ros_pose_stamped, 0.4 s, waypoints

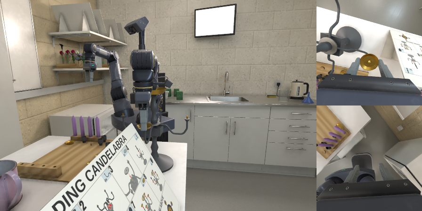R 302 -200 1243, 12 0 -99, -2 -100 0, 60. L 469 598 1131, 0 0 -100, 71 71 0, 54. Base. Camera 877 1089 1330, -68 -70 -20, -71 70 -1
right_pose: {position: {x: 0.3023, y: -0.2000, z: 1.2434}, orientation: {x: 0.998, y: -0.009, z: 0.062, w: 0.002}}
right_gripper: {position: 0.0597}
left_pose: {position: {x: 0.4686, y: 0.5981, z: 1.1308}, orientation: {x: -0.383, y: -0.924, z: 0.001, w: 0.001}}
left_gripper: {position: 0.0545}
base: {forward: 0.0000, left: 0.0000, turn_left: 0.000}

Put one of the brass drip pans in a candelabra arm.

right_pose: {position: {x: 0.3025, y: -0.2000, z: 1.2434}, orientation: {x: 0.998, y: -0.009, z: 0.062, w: 0.002}}
left_pose: {position: {x: 0.4685, y: 0.5981, z: 1.1300}, orientation: {x: -0.383, y: -0.924, z: 0.001, w: 0.001}}
left_gripper: {position: 0.0685}
